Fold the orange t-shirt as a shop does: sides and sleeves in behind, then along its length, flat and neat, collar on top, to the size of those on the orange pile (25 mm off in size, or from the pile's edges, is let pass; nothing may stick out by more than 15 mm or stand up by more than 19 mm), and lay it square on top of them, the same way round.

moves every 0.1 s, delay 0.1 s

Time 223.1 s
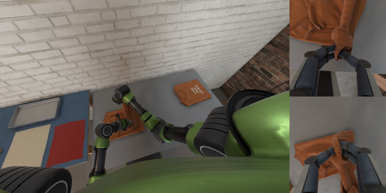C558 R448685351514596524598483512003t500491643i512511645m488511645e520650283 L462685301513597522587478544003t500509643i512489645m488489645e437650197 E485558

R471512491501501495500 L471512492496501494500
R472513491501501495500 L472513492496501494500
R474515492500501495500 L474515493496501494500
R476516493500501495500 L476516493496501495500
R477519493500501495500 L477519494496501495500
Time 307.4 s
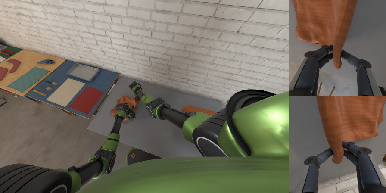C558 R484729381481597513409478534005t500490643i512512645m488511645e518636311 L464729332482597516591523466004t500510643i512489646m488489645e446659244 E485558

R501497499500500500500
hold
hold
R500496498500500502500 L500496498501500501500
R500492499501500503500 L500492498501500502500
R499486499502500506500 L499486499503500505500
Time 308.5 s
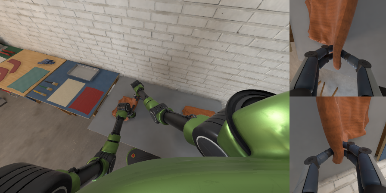C558 R483723381470594516412467533005t500490643i512512645m488511646e524643304 L464723332473594521588533467004t500510643i512489646m488489645e446659241 E485558

R497470500505500514500 L497470500506501513500
R497470500505500514500 L497470500506501513500
R497470500504500514500 L497470500506501513500
R497470500504500514500 L497470500506501513500
R496470501504500514500 L496470500506501513500
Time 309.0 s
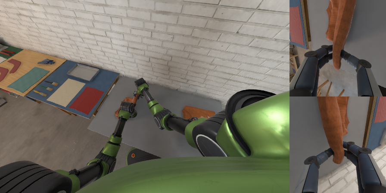C558 R481711382454586522420449530005t500490643i512512645m488511646e531649297 L462711333458586529581550469004t500510643i512488646m488489645e446659239 E485558

R496470501504500513500t500512495 L496470500506501513500t500488495
R495470501504500512500i500489496 L495470500506501513500
R495470501504500512500 L496470500507501513500
R495470500504499512500 L495471500507501513500
R495470501504499512500 L495471500507501513500
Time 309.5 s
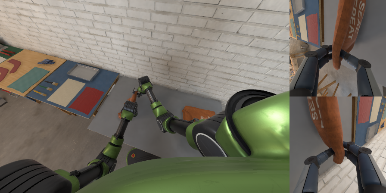C558 R479700383440576526430435527004t500490643i512512646m488511646e535651294 L460700333445575536571565473004t500510643i512488646m488489645e447660238 E485558

R495470500504499512500 L495471500507501513500
R496471500504500511500 L495471500506502513500
R497470500503500511500 L496470501506502513500
R497470501503500510500 L496470500506502513500
R497469500503500509500 L496470500506501513500
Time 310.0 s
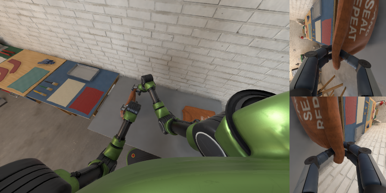C558 R477688383429564529440423523004t500491643i512512646m488511646e537653291 L458688334434561544558579478004t500509643i512488646m488489646e447660238 E485558

R497470500503500509500 L497471500506501513500
R498470500503500509500 L496471500505501513500m500511496
R498470500503500508500 L497471500505501513500
R498472499503500508500 L497472499505501512500
R498475499502500507500 L498475499505501510500t500488495
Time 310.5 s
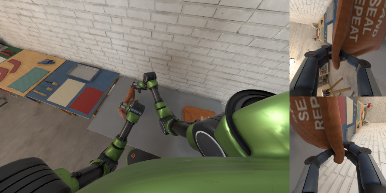C558 R476677384422554532450416520004t500491643i512512646m488512646e538653291 L456677335426545549543589483004t500509643i512488646m488489646e448659238 E485558

R499479499502500506500 L498480499504501508500i500512495
R500484499 L498485499503501507500
R500490499501500503500 L499490499
hold
hold
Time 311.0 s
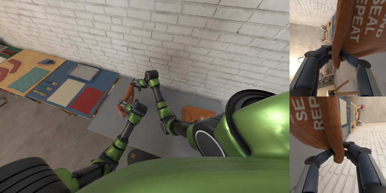C558 R475669384419548533456412518004t500491643i512513646m488512646e539653291 L455669335422535552533594487004t500509643i512488646m488489646e449659239 E485558

hold
Rm500488495
hold
hold
hold
hold
L499499498
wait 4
R501497498500501500500 L498499499500502500500
R502496497500503500500 L495497501500503500500
R503495496500506501500 L490496502500506501500
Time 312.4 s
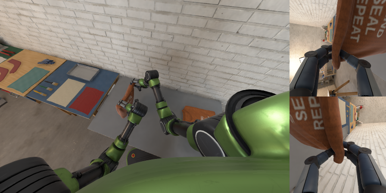C558 R475668384418547533457412518004t500491643i512513646m488512646e539653291 L455668335422534552532594487004t500509643i512488646m488489646e449659238 E485558

R504493494501509501500 L486494503500508501500
R504492492501512501500 L483493504500511502500
R504491490501514502500 L480491506500512502500
R503491489500515502500 L478492506500513502500
R502491489500515502500 L477492507500514502500
